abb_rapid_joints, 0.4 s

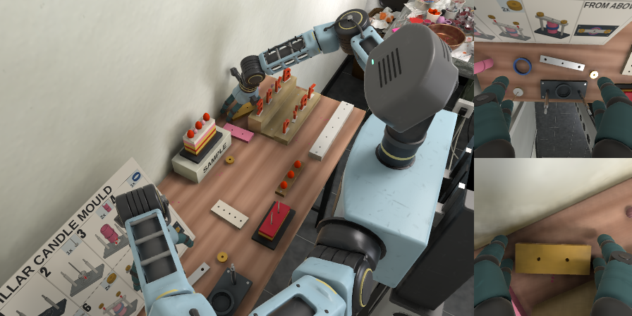R joints 97 55 -121 89 75 -57 160, 562 -364 19, 29 -16 -94, -48 -88 0, 112, tips 19 -67 131, 19 66 131, -19 67 131, -19 -67 131. L joints -21 121 25 119 -64 77 -55, 401 299 205, 0 0 -100, -6 -100 0, 112, tips 19 66 131, 19 -66 131, -19 -66 131, -19 66 131. Torso joints 683. Base. Camera 86 518 974, 31 -55 -78, -89 -46 -3
T_ROB_R: MoveAbsJ [96.6,55.3,-120.9,88.6,74.8,-56.5,159.8], vmax, fine, tool0;
T_ROB_R: g_MoveTo 111.7;
T_ROB_R: Set_thumb [18.6,-66.8,130.6];
T_ROB_R: Set_index [18.6,66.0,130.6];
T_ROB_R: Set_middle [-18.6,66.6,131.3];
T_ROB_R: Set_ring [-18.6,-66.6,130.7];
T_ROB_L: MoveAbsJ [-20.9,121.3,24.6,119.2,-64.2,76.6,-55.2], vmax, fine, tool0;
T_ROB_L: g_MoveTo 111.7;
T_ROB_L: Set_thumb [18.6,65.8,131.0];
T_ROB_L: Set_index [18.6,-65.6,131.0];
T_ROB_L: Set_middle [-18.6,-65.8,131.0];
T_ROB_L: Set_ring [-18.6,66.0,131.0];
Set_torso [682.5];
Set_base [0.0,0.0,0.0];

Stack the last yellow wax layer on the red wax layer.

T_ROB_R: MoveAbsJ [96.6,55.4,-120.9,88.6,74.7,-56.4,159.8], vmax, fine, tool0;
T_ROB_R: g_MoveTo 103.8;
T_ROB_R: Set_thumb [18.6,-59.5,131.2];
T_ROB_R: Set_index [18.6,59.1,131.5];
T_ROB_R: Set_middle [-18.6,60.3,131.4];
T_ROB_R: Set_ring [-18.6,-59.5,131.5];
T_ROB_L: Set_index [18.6,-66.3,131.0];
T_ROB_L: Set_middle [-18.6,-66.6,130.9];
T_ROB_L: Set_ring [-18.6,66.1,130.9];
Set_base [0.0,-0.2,0.0];
